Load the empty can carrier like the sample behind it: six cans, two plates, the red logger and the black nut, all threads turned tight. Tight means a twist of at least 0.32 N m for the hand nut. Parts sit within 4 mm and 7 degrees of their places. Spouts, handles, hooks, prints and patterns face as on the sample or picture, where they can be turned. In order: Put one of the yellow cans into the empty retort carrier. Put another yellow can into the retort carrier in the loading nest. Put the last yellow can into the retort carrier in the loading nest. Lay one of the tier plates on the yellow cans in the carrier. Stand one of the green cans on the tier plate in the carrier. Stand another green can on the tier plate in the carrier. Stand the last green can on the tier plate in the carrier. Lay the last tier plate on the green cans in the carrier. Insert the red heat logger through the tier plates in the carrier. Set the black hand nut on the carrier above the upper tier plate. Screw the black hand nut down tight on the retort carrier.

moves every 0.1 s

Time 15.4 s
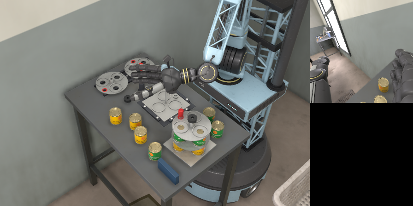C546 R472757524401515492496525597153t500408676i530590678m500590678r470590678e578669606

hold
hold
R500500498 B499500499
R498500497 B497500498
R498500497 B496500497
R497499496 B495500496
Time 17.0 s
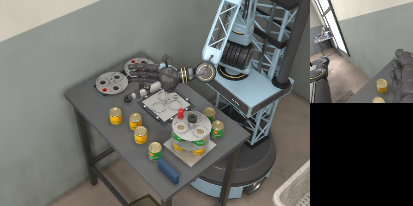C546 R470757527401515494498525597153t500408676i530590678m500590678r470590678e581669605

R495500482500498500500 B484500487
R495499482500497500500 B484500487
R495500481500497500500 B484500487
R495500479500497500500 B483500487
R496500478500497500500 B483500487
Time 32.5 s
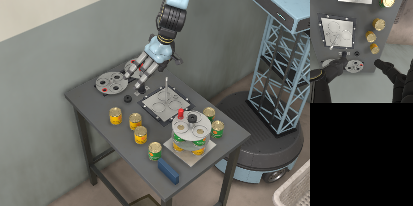C546 R488758545476597505426485434066t500454676i530622659m500543678r470622659e545612614

R500507506478526496500
R500508506479526496500
R500509506479526495500
R500509506478525494500
R501509507477525494500
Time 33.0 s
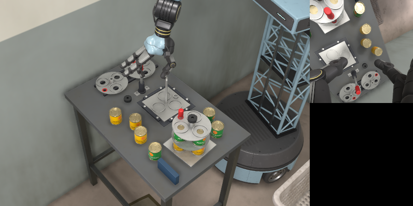C546 R488763547479595478404476485066t500454676i530622659m500543678r470622659e545610625

R501509507477524494500
R501509506477523493500
R501510506478522494500
R500510506480519495500
R502509503484515496500e489511514
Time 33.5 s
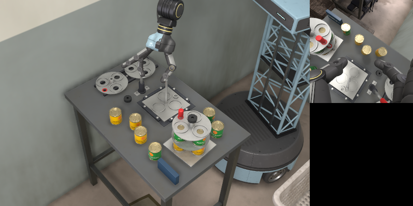C546 R488768549474583451406491534066t500454676i530622659m500543678r470622659e540613635

R501506503487512497500e491509509
R501504502491508498500
R501502501495504499500
R500501500
R500500500
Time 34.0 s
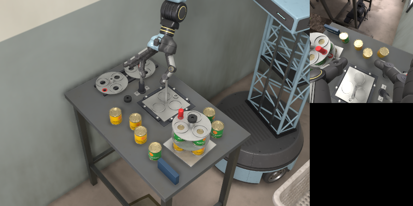C546 R488769550470577443411500546066t500454676i530622659m500543678r470622659e537616638

R500500500500500500500
hold
hold
Re503497492
Re506495485
Re507494483
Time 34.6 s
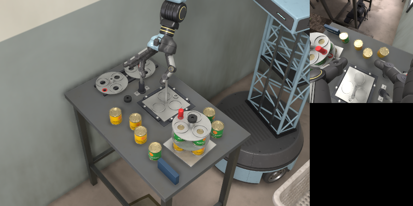C546 R488769550470576443411500546066t500454676i530622659m500543678r470622659e538615636

R501500500e507494482
Re508494480
Re508495479
Re508495479
Re509495478
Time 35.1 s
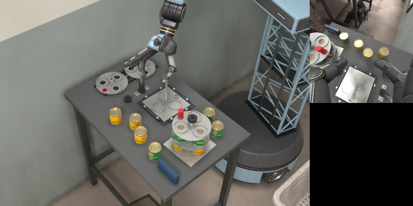C546 R488769550470576443411500546066t500454676i530622659m500543678r470622659e542612626

hold
Re503499492
hold
R500500500
hold
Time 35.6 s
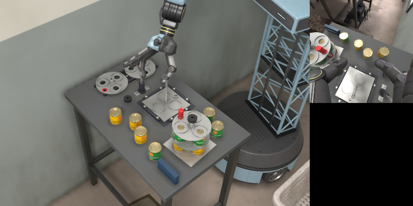C546 R488769550470577443411500547066t500454676i530622659m500543678r470622659e544611622

hold
R496503500500498500500
R490508500499496500500
R480515501498493500500
R472520502498491501500e469533532
